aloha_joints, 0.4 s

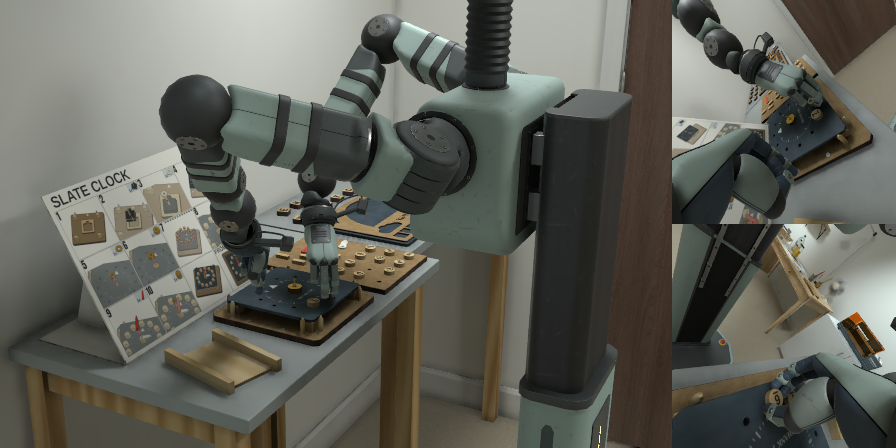R joints 111 15 36 112 7 -23 -116, 336 -25 56, 0 -1 -100, -54 84 -1, 16, tips 12 23 104, 21 51 105, 5 53 105, -8 35 50. L joints 120 43 35 126 13 3 -89, 395 112 96, 1 0 -100, -34 94 0, 0, tips 18 -37 67, 15 -40 104, 5 -36 62, -8 -34 55. Torso joints 769. Base. Camera -424 1337 741, 45 -83 -34, -88 -48 0
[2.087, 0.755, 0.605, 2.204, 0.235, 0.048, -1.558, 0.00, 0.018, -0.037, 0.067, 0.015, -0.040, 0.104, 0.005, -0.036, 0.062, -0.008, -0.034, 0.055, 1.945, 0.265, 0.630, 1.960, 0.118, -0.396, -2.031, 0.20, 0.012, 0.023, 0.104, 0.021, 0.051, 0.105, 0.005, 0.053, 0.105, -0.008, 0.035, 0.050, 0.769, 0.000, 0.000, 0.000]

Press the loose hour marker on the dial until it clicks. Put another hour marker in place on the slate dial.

[2.087, 0.755, 0.605, 2.204, 0.235, 0.048, -1.558, 0.00, 0.018, -0.037, 0.067, 0.015, -0.040, 0.104, 0.005, -0.036, 0.062, -0.008, -0.034, 0.056, 1.932, 0.261, 0.627, 1.955, 0.115, -0.385, -2.029, 0.01, 0.013, 0.029, 0.103, 0.019, 0.048, 0.104, 0.005, 0.050, 0.104, -0.008, 0.035, 0.050, 0.769, 0.000, 0.000, 0.000]
